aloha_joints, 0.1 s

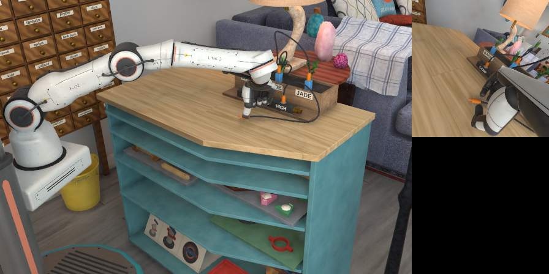R joints 61 62 39 -112 -93 133, 550 -553 26, -1 20 -98, 99 17 2, 12, tips 24 43 155, 25 91 157, 9 62 105, -14 57 94, -30 55 85. Torso joints 466. Camera -821 -1060 738, 78 39 -48, 42 -91 -5
[1.057, 1.089, 0.673, -1.946, -1.631, 2.327, 0.09, 0.024, 0.043, 0.155, 0.025, 0.091, 0.157, 0.009, 0.062, 0.105, -0.014, 0.057, 0.094, -0.030, 0.055, 0.085, 0.466]

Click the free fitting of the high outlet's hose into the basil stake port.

[1.040, 1.089, 0.703, -1.960, -1.585, 2.301, 0.09, 0.024, 0.043, 0.155, 0.024, 0.091, 0.157, 0.009, 0.062, 0.105, -0.014, 0.057, 0.094, -0.030, 0.055, 0.084, 0.466]
